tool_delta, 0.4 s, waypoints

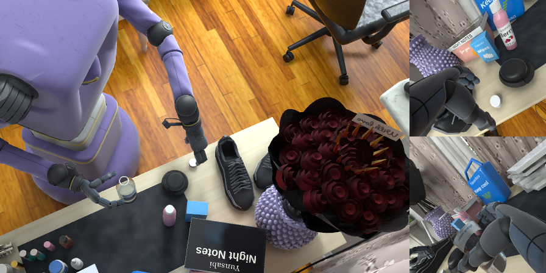R -183 1506 433, 95 12 29, 29 0 -96, 83, tips 17 -12 104, 26 92 106, 7 92 106. L 77 1520 580, 0 100 1, -52 -1 85, 74, tips 17 5 106, 26 -85 107, 7 -85 107. Camera 2337, 7 92 39, 100 -8 0

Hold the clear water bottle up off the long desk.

R501500554501505500500t501500500i500500500m500500500 L500500500500500500501t500501500m500501500
